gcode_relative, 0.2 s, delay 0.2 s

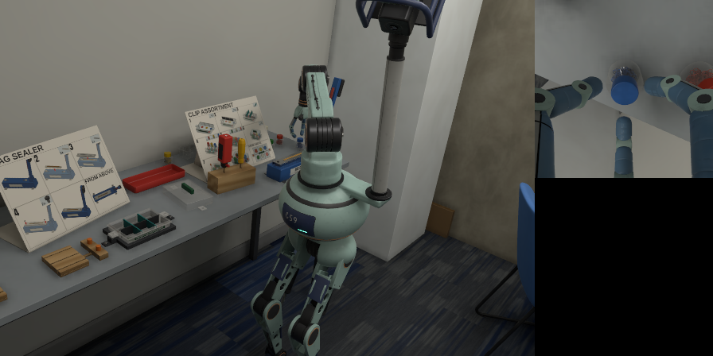R -530 -467 71, 1 0 -100, 1 -100 0, 47, tips 0 -32 146, 27 16 147, -27 16 147. Base. Camera 1342 916 920, -69 -58 -43, -67 74 8

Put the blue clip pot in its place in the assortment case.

G91 G1 X0.4 Y-0.7 Z-11.1 A-0.4 B0.2 C-0.5 S36.5
M100 (thumb) 0.0 5.7 -0.2
M100 (index) -5.2 -3.0 0.0
M100 (middle) 5.1 -3.0 0.0
